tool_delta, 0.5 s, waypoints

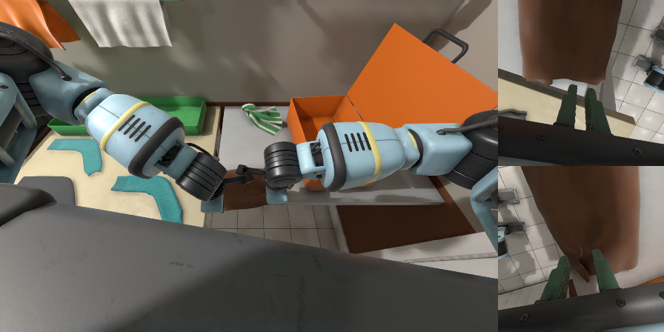R 67 477 215, 1 98 18, -2 -18 98, 32. L -87 472 195, -1 97 22, 1 22 -97, 13. Base. Head 9 57. Camera 1307, 0 84 54, 100 0 0

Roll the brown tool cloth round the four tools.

R521549505513500499541 L446472479488500493515 E500500
